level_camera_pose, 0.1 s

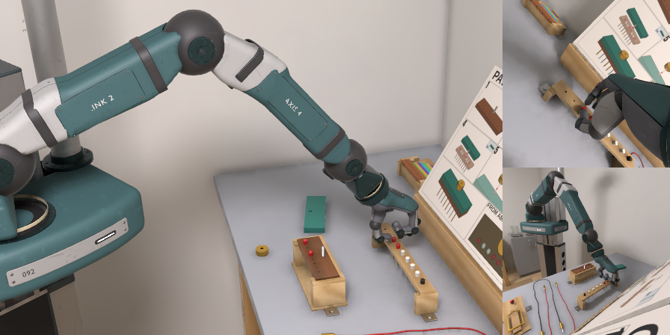R 231 787 1232, -1 100 0, 94 1 33, 5, tips 18 33 107, 18 61 107, 6 43 74. Base. Camera 837, -3 44 90, 100 6 0
R558697558499600500594501533005t500500500i500500500m500500500 B500500500

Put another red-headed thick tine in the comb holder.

R558698558500600500594500533004
